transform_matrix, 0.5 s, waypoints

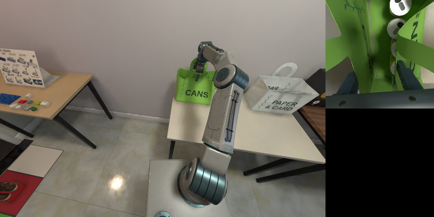R 745 -116 891, 11 -2 -99, -98 15 -11, 59. Base. Head 0 50. Camera 1 150 1395, 64 0 -77, 0 -100 0
matrix: -0.153 -0.982 0.110 0.745 -0.988 0.152 -0.015 -0.116 -0.002 -0.111 -0.994 0.891; gripper: 0.059
base: 0.000 0.000 0.000
head: -0.001 0.874

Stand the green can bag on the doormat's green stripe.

matrix: -0.153 -0.988 -0.003 0.709 -0.988 0.153 0.004 -0.111 -0.003 0.003 -1.000 0.891; gripper: 0.041
head: 0.002 0.873
